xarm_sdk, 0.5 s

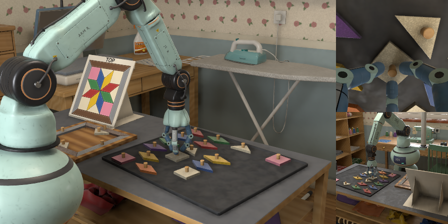R 490 -81 820, 1 0 -100, 2 -100 0, 25, tips 0 -20 146, 18 10 146, -17 10 146. Base. Camera -631 -1018 1413, 72 63 -30, 65 -76 -2
arm.set_servo_cartesian([490.4, -81.2, 820.3, -179.8, -0.4, 1.1])
arm.set_gripper_position(147)
arm.move_thumb(0.0, -20.4, 146.4)
arm.move_index(17.8, 9.8, 146.1)
arm.move_middle(-17.4, 10.2, 146.5)
base.move(0.0, 0.0, 0.0)

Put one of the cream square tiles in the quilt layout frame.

arm.set_servo_cartesian([490.1, -81.4, 810.7, -179.8, -0.5, 1.1])
arm.set_gripper_position(55)
arm.move_thumb(0.0, -12.6, 146.4)
arm.move_index(10.6, 6.1, 146.2)
arm.move_middle(-10.0, 6.3, 146.6)
